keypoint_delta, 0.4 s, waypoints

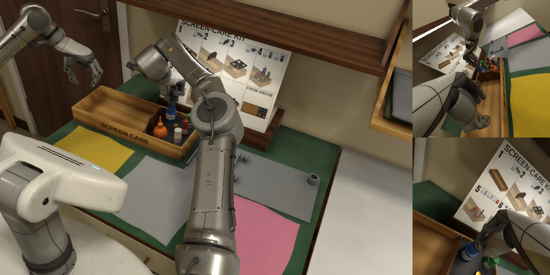R -64 671 959, 4 100 2, 55 -4 84, 0, tips 18 49 133, 25 57 136, 5 46 131, -11 46 61. L -349 611 948, 0 100 -1, -99 0 -12, 35, tips 14 -25 134, 25 -76 135, 7 -76 135, -11 -43 71. Base. Camera 800, 6 65 76, 100 -9 0

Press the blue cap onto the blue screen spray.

R500496500500500498500501498t500498500i501497499m501506503r500501498 L500500500496499499505499500t500500500i500500500m500500500r500500500 B500500500
